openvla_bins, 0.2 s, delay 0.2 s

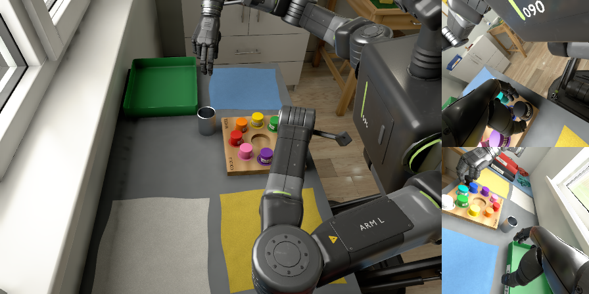R -29 -269 983, 0 67 74, -24 72 -65, 78, tips 15 0 124, 24 93 126, 6 94 126, -10 40 66, -21 39 59. L 209 14 843, 0 67 74, -38 68 -62, 51, tips 14 -13 125, 23 -79 126, 6 -80 125, -10 -40 66, -21 -39 60. Base. Camera 687, 0 -67 -74

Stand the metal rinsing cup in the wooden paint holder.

128 128 128 128 128 128 206 128 128 128 128 128 128 128 128 128 128 128 128 128 128 128 123 122 113 128 122 121 137 128 128 128 128 128 128 128 128 128 128 128 128 128 128 128 128 128 128
